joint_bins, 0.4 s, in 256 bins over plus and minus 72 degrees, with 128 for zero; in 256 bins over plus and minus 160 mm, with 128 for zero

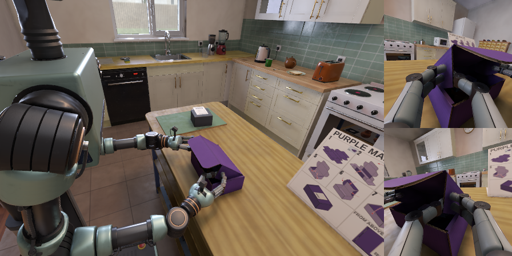R joints -23 -4 108 100 -33 -9, 486 -101 954, 86 51 6, 51 -86 -8, 3, tips 0 -9 145, 12 11 147, -12 12 147. L joints -23 -3 109 99 -33 -8, 487 103 956, 85 -52 6, -52 -85 8, 3, tips 0 8 146, 12 -10 147, -12 -14 148. Torso joints 753. Base. Camera 205 -537 1473, 30 80 -52, 94 -34 3

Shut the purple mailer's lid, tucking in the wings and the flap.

128 128 126 134 128 121 0 128 128 128 128 128 128 128 128 128 128 128 126 135 128 120 0 128 128 128 128 128 128 128 128 128 128 128 128 128
